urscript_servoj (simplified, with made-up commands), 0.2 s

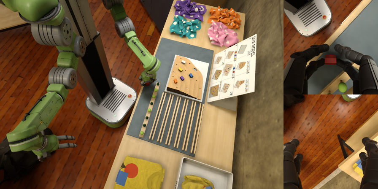R joints 62 -22 93 45 110 159 -9, 268 -550 222, 0 0 -100, 54 84 0, 126, tips 18 -74 147, 18 74 147, -18 74 147, -18 -74 147. L joints -25 -31 70 58 49 -135 -48, 363 69 43, -15 9 -98, 56 83 0, 9, tips 19 14 144, 18 -11 144, -18 -19 146, -18 19 146. Torso joints 778. Base. Camera 638 -431 1028, -23 36 -90, 83 55 1
right: servoj([1.0806, -0.3761, 1.6275, 0.7859, 1.9222, 2.7759, -0.1613])
right: rq_move(0)
right: set_thumb([0.018, -0.074, 0.147])
right: set_index([0.018, 0.074, 0.147])
right: set_middle([-0.018, 0.074, 0.147])
right: set_ring([-0.018, -0.074, 0.147])
left: servoj([-0.4444, -0.5494, 1.2210, 1.0163, 0.8622, -2.3648, -0.8354])
left: rq_move(236)
left: set_thumb([0.019, 0.014, 0.144])
left: set_index([0.018, -0.011, 0.144])
left: set_middle([-0.018, -0.019, 0.146])
left: set_ring([-0.018, 0.019, 0.146])
set_torso([0.778])
set_base([0.000, 0.000, 0.0000])

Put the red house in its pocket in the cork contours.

right: servoj([1.0805, -0.3763, 1.6306, 0.7835, 1.9209, 2.7772, -0.1625])
left: servoj([-0.4098, -0.5736, 1.2952, 1.0072, 0.9224, -2.4384, -0.7674])
left: rq_move(212)
left: set_thumb([0.019, 0.020, 0.147])
left: set_index([0.018, -0.019, 0.147])
left: set_middle([-0.018, -0.019, 0.147])
left: set_ring([-0.018, 0.019, 0.147])
set_base([0.000, 0.000, -0.0001])
